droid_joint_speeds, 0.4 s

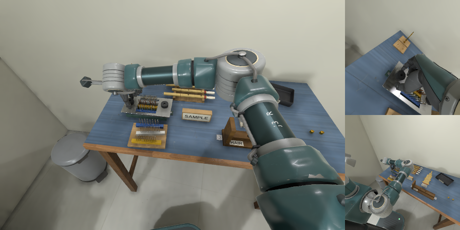R joints 91 10 -100 85 -126 78 -90, 608 100 55, 1 0 -100, 99 -13 1, 26, tips 16 18 125, 15 75 126, 6 43 72, -9 40 63, -22 40 55. Torso joints 576. Base. Head -8 50. Camera 130 -12 512, 63 -9 -77, -14 -99 0

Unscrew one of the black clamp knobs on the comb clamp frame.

[0.01, -0.11, 0.01, 0.05, 0.01, 0.10, 0.12, 0.74, -0.001, 0.003, 0.000, 0.000, 0.000, 0.000, 0.000, 0.002, 0.004, -0.001, 0.000, 0.005, 0.002, -0.001, 0.008, 0.000, 0.000, 0.000, 0.000, 0.00, 0.00]
